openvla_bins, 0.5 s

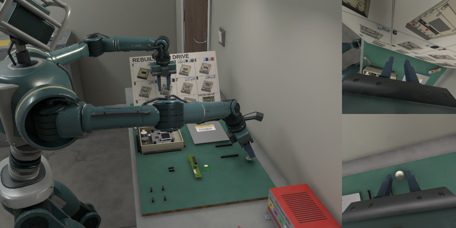R 293 138 1222, 46 75 47, 16 46 -88, 38. L -32 -120 1518, 3 88 47, 97 -14 20, 30. Base. Camera 762, -3 -88 -47

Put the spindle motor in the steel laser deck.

128 141 135 129 129 127 88 128 128 128 128 128 128 70 128 128 128
